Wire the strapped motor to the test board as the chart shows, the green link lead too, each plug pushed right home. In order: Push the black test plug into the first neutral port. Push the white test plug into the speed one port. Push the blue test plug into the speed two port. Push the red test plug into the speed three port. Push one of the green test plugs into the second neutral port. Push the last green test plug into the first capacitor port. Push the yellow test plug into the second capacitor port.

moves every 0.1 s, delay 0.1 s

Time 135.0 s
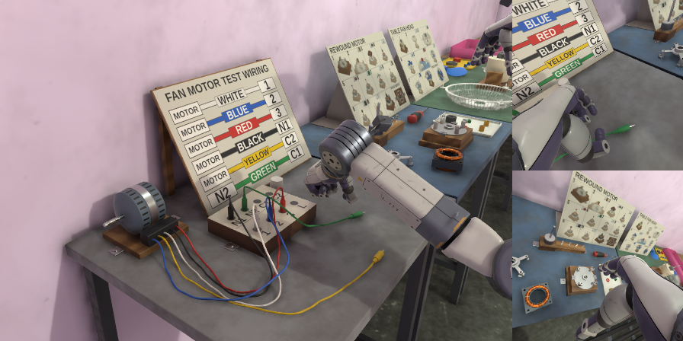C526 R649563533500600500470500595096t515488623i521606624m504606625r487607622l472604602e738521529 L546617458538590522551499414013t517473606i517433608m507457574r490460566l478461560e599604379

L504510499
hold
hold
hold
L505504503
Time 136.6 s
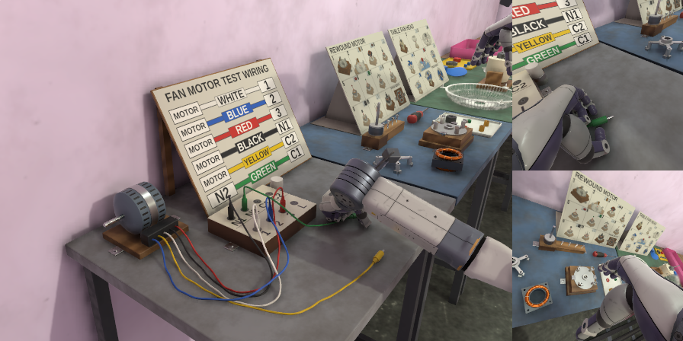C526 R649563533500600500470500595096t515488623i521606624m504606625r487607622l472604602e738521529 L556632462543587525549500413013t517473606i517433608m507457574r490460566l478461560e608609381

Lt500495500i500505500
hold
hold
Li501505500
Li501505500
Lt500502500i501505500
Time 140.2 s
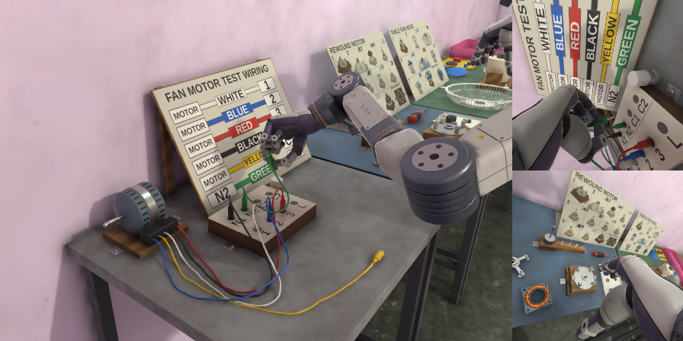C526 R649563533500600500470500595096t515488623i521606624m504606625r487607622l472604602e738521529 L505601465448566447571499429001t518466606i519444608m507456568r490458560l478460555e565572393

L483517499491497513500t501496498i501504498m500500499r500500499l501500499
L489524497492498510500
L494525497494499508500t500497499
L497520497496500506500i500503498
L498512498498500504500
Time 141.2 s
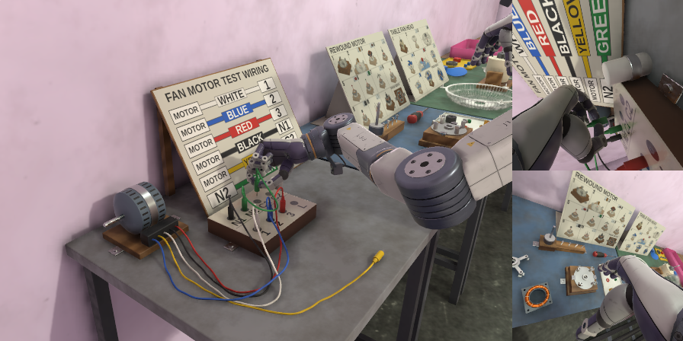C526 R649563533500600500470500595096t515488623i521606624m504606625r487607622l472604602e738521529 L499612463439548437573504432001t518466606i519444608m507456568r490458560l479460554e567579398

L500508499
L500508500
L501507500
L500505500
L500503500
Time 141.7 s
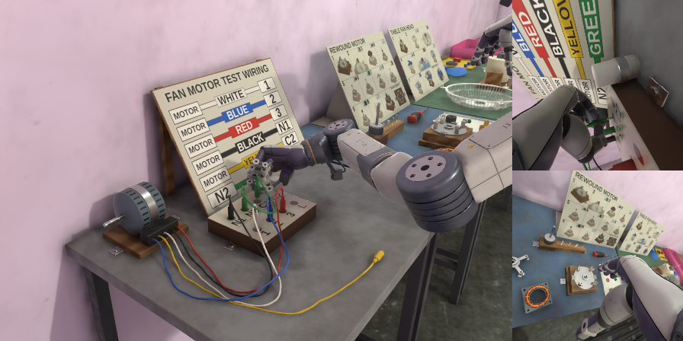C526 R649563533500600500470500595096t515488623i521606624m504606625r487607622l472604602e738521529 L499616463439548437573504432001t517466606i519444608m507456568r490458560l479460554e568580398

Lm500500499
hold
Lt501496498
Lt501495498i501505498
L500503500t502490495i502509495
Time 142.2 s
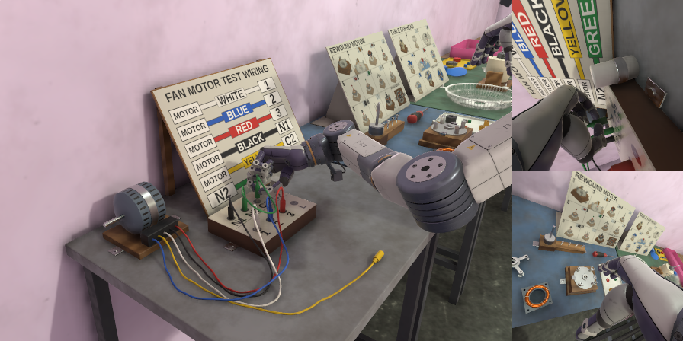C526 R649563533500600500470500595096t515488623i521606624m504606625r487607622l472604602e738521529 L499616463439548437573504432001t517465606i519444608m507456567r490458560l479460554e568581398

L500504500t503486492i503513492m500500499r499500499l500499499
L500506500t503482490i504516490m500500498r499499498
L500506500t503481489i504518488m500500497r500499497l500499498
L500506500m500499498
L499505500m500499498
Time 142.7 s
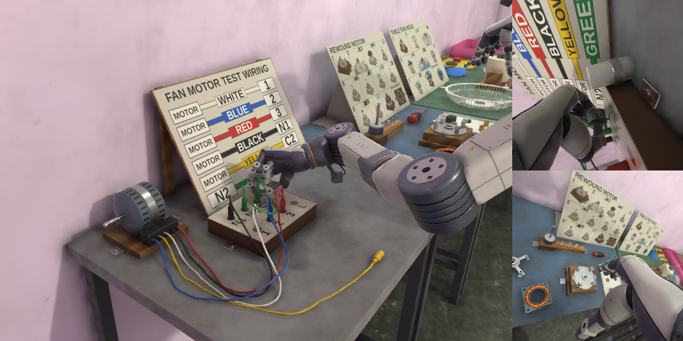C526 R649563533500600500470500595096t515488623i521606624m504606625r487607622l472604602e738521529 L499617463439548437573504432000t517464606i518444608m507456564r490457557l478459552e569581398

L500508499l500500499
L501511499
L501513499
L500515499499500499500
L501516498
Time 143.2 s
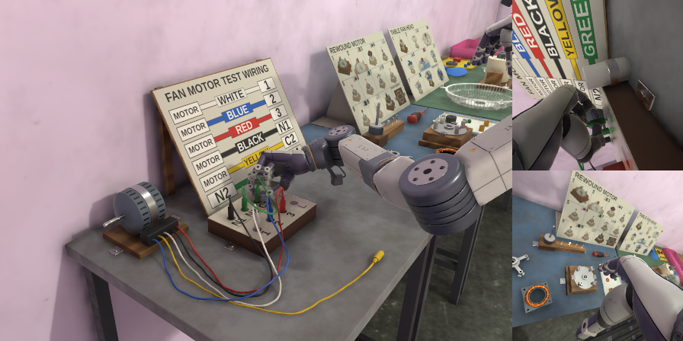C526 R650563532500600500470500595096t515488623i521606624m504606625r487607622l472604602e738521529 L499619463439547437573505432000t515464605i518443609m507455563r490457556l478459551e569582398

L501514499
L502513499
L501512499
L501509499
L501506499
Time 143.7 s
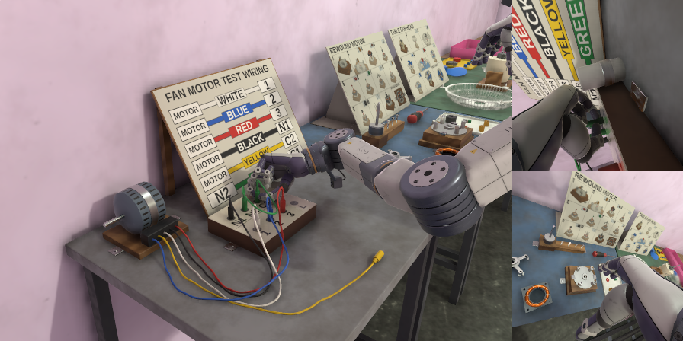C526 R650563532500600500470500595096t515488623i521606624m504606625r487607622l472604602e738521529 L499620463439547437573505432000t514463605i518443609m507455563r490457556l478459551e570583399

hold
hold
hold
L501503500t503491495i502511494
L500501500t500501500i500501500
L500500500t500502500i500498500
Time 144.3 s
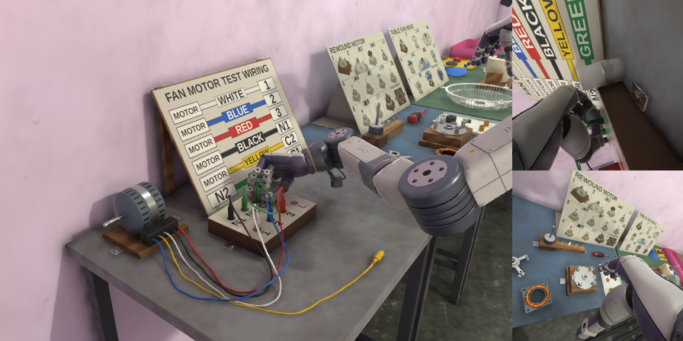C526 R649563533500600500470500595096t515488623i521606624m504606625r487607622l472604602e738521529 L499620463439548437573504432000t514464605i518443609m507455563r490457556l478459551e569583399

Lt500504500i500495500
Lt501507499i499489499m500501503r500501502l500501501
Lt502509501i499490499m500501507r500501504l501503503
Lt502505501i499495499m500502507l501502505
L501498501m499501507r500503504l500501503
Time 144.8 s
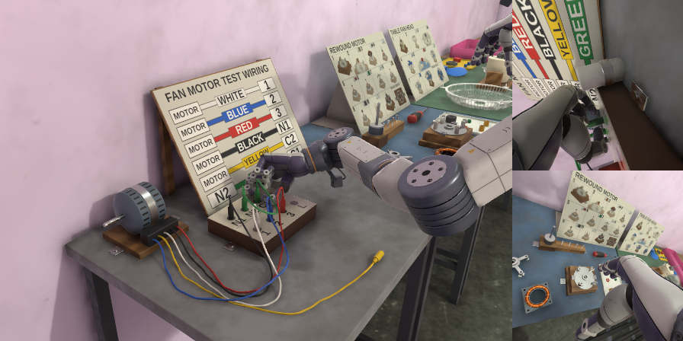C526 R649563533500600500470500595096t515488623i521606624m504606625r487607622l472604602e738521529 L499620463439548437573503432014t515473605i517432608m507456568r490458559l479461553e569583398

L505492504t501499501i500502500m499500505r500502504l500500502
L509483509501500499500l500500502
L512471512504500497500i500501500r500500502
L513464512507500494500r500500502
L514465506510500491500l500500502
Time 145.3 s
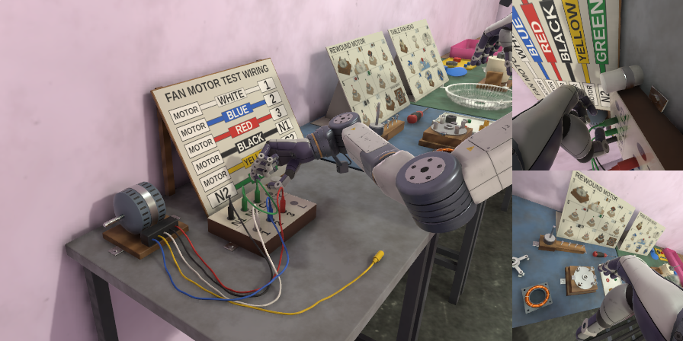C526 R649563533500600500470500595096t515488623i521606624m504606625r487607622l472604602e738521529 L503611467440552439573504432013t517472607i517433608m506457574r490461564l478461557e569581399

L515472497512499488500
L517485487513499487500r500499501e499487475
L519494481514500487500l501500501e505493468
L520501477514500487500
L519503475514499487500
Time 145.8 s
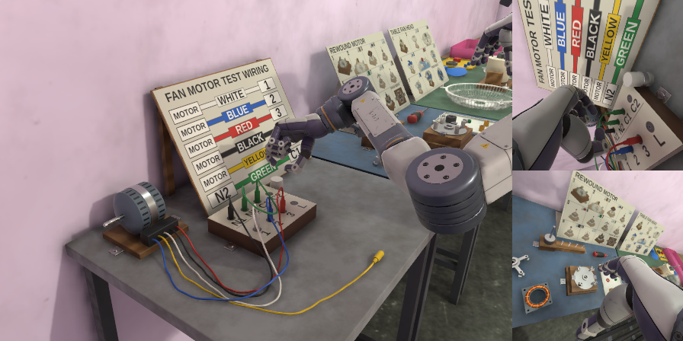C526 R649563533500600500470500595096t515488623i521606624m504606625r487607622l472604602e738521529 L513603463454576454574504433012t517472607i517433608m506457574r490460566l479461559e568576390

L518503474514499487500
L519503474514500487500
L519504473514500487500
L518504474513499487500
L518504473513499487500
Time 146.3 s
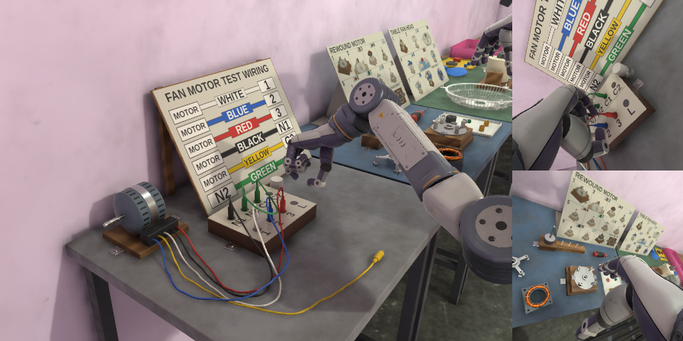C526 R649563533500600500470500595096t515488623i521606624m504606625r487607622l472604602e738521529 L524605450474594476575503434012t517472607i517433608m506457574r491460566l479461559e582586374

L518504474514499487500
L519505474514500487500
L519505474513500488500
L519505474513500487500
L519506474514500487500
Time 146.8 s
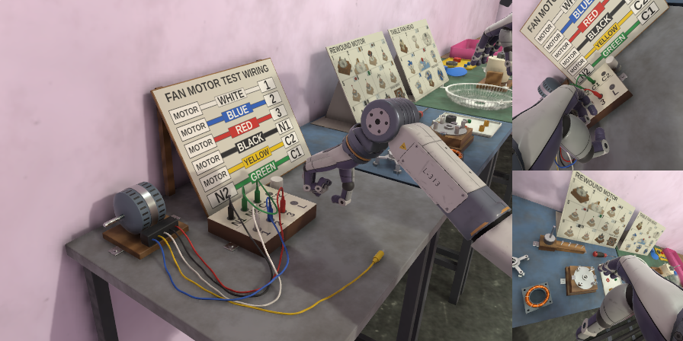C526 R649563533500600500470500595096t515488623i521606624m504606625r487607622l472604602e738521529 L536608436499600503576502435012t517472607i517433608m506457574r491460566l479461559e604597364

L518506474514500487500
L519507474514499487500
L519512475513499487500
L519518475513500487500
L516522478512500489500
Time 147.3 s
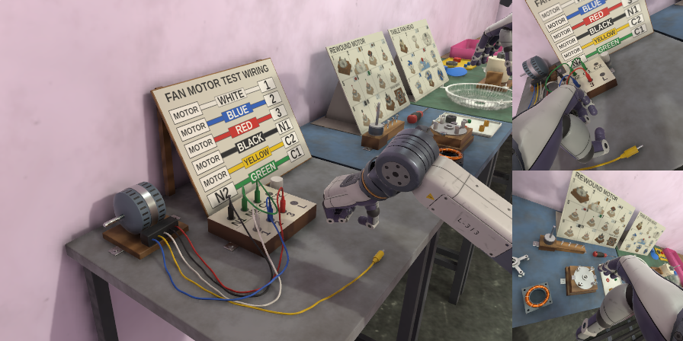C526 R649563533500600500470500595096t515488623i521606624m504606625r487607622l472604602e738521529 L547613424522594528577501436012t517472607i517433608m506457574r491460566l479461559e621602361

L513524481509500491500
L510521486507500493500
L507516490505500495500
L504509495
hold
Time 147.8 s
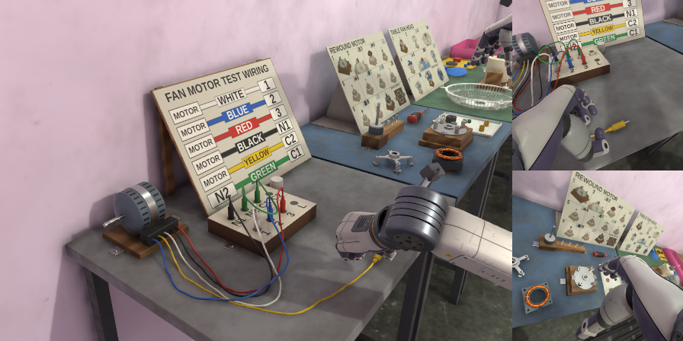C526 R649563533500600500470500595096t515488623i521606624m504606625r487607622l472604602e738521529 L552622417532587539577501436012t517472607i517433608m506457574r491460566l479461559e629604361

hold
hold
L504504505500499500500
L508508510500498500500
L511511514500496500500
L512512514500496500500
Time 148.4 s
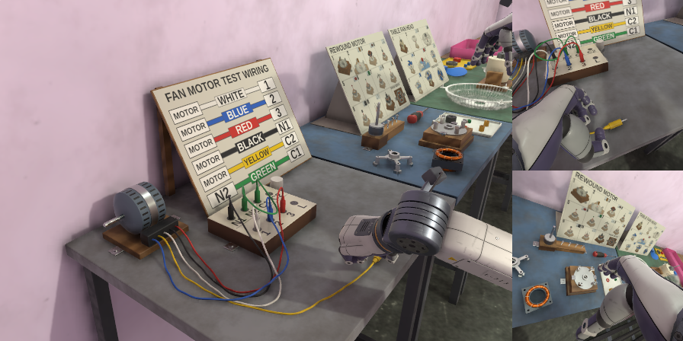C526 R649563533500600500470500595096t515488623i521606624m504606625r487607622l472604602e738521529 L554624419531587539578500437012t517472607i517433608m506457574r491460566l479461559e632606362

L510514511500497500500
L507515507
L503513503500499500500
L501511501
hold
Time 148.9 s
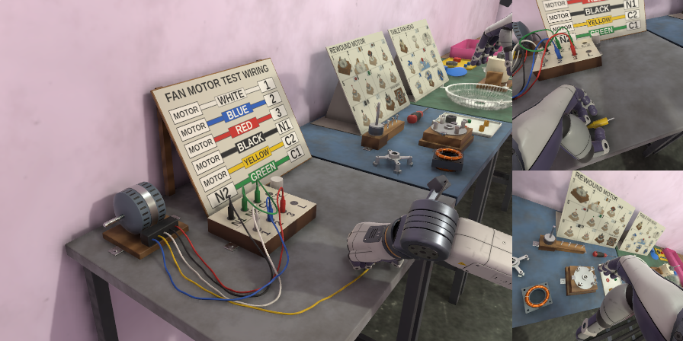C526 R649563533500600500470500595096t515488623i521606624m504606625r487607622l472604602e738521529 L558631424529587540581500441012t517472607i517433608m506457574r491460566l479461559e639608366

L500502500
Lt500501500
hold
Lt501496500i501505500
Lt500496500
Lt500496500i500505500
Li500505500
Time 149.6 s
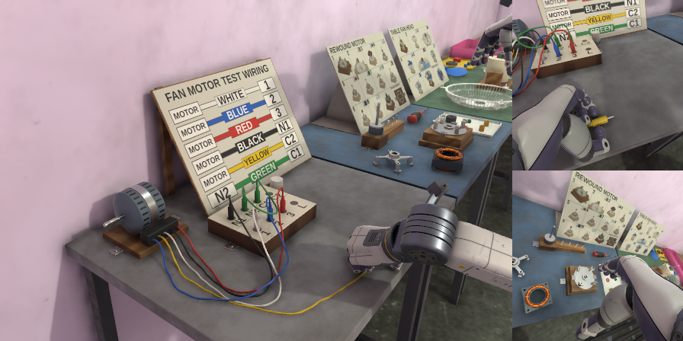C526 R649563533500600500470500595096t515488623i521606624m504606625r487607622l472604602e738521529 L558632424529587540581500441007t518469606i518437608m506457574r491460566l479461559e639609366

Lt500498500i501505500
Lt500498500i501505500
Lt500497500
Lt500497500
Lt500498499i500504498
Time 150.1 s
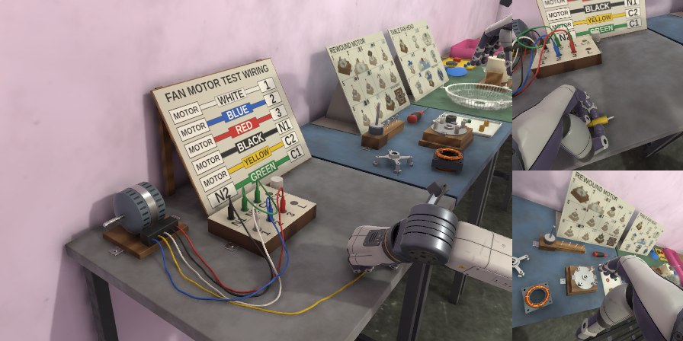C526 R649563533500600500470500595096t515488623i521606624m504606625r487607622l472604602e738521529 L558632424529587540581500441002t518467606i519442608m506456574r491460566l479461559e639609366

Lt501491495i502511494m500500498r500500497l500499498
L500499500t501485491i503516490m500500497l500500497
L500491500499500501500t501489494i502511493m500500497
L500480501497500502500t500494497i500507496m500500497r500500497l501500498
L500468501496500502500t500497498i500504498m500500497l501499498
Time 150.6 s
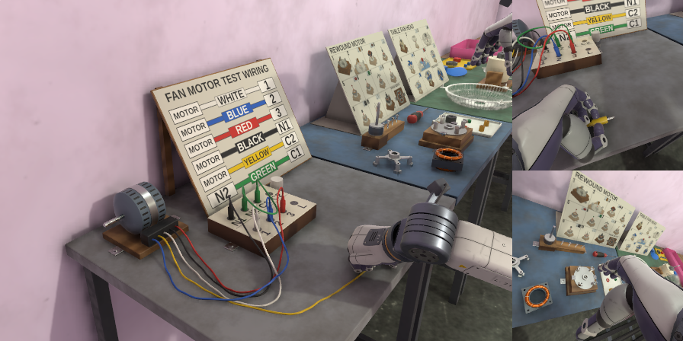C526 R649563533500600500470500595096t515488623i521606624m504606625r487607622l472604602e738521529 L558630424529587539581500441000t518465606i519444607m506456571r491460563l479461557e638608365

L500459502495500503500m500500497r499500497l501499498
L496453506492500506500t500498498i500503498m500500497r499500497l500500498
L491453512489499508500t500497498m500500497l500500498
L484466519487499510500i501505497m500500497r500499497l500500498
L479480525485499511500t500496498i501506497m500500497l500499498
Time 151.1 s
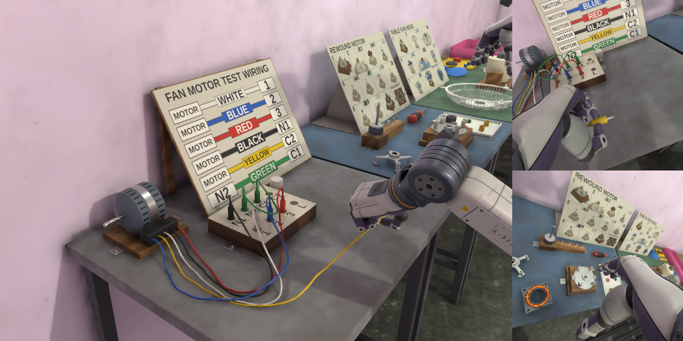C526 R649563533500600500470500595096t515488623i521606624m504606625r487607622l472604602e738521529 L556611426521594529581500442000t518465605i519443608m506456566r490460559l479460554e628603360

L477490528484500511500t500497498i501505497m500499498
L476494528484500511500t500499500i500503499r500499499l500499499
L476496527484499512500r500498499
L476497528484499512500t500499499
L476497529484499512500t500497498i501504497
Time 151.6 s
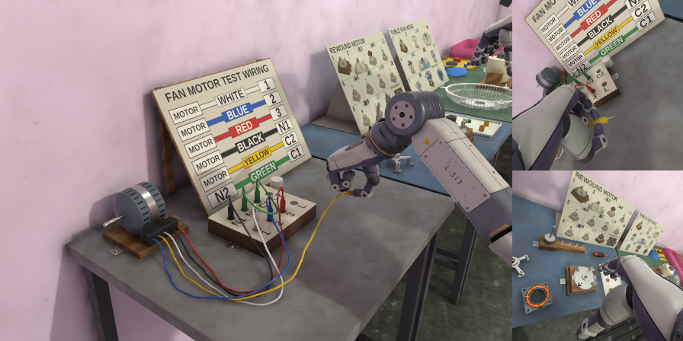C526 R649563533500600500470500595096t515488623i521606624m504606625r487607622l472604602e738521529 L544605439501600501582500443001t518466606i518443608m506455563r490458557l478459551e603596364

L476497528485499512500i501505497
L477497528485500512500t500496498
L477498528484500511500
L476498528484499511500i501505497
L476498528484499512500t501495497i501506497
